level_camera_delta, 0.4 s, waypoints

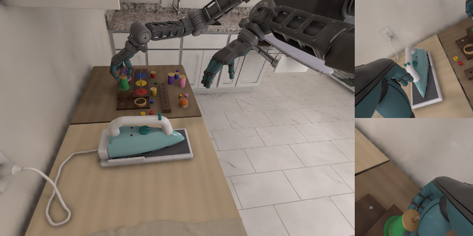R -240 452 769, -1 100 2, -94 0 -34, 33, tips 15 21 124, 24 70 125, 7 69 125, -10 42 58. L 165 313 554, 0 100 0, 91 0 41, 96, tips 15 12 123, 21 -106 124, 4 -106 125, -13 -107 122. Base. Camera 567, 4 68 73, 100 -6 0

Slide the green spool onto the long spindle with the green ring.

R500500500500500500502t500498500i500502500m500502500r500500500 L500500500 B500500500
